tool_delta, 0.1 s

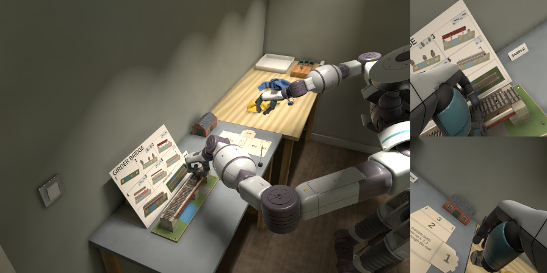R 323 916 1658, -25 94 23, -88 -32 35, 14, tips 21 41 153, 30 75 154, 5 75 154. L -58 991 1171, 0 100 1, 91 1 -42, 4, tips 24 -40 133, 27 -74 135, 9 -56 79. Camera 1939, -1 55 84, 100 2 0

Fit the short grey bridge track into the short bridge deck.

R500500500500500500499t500500500i500500500 L500500507500500500496t501493497i501507497m500501501
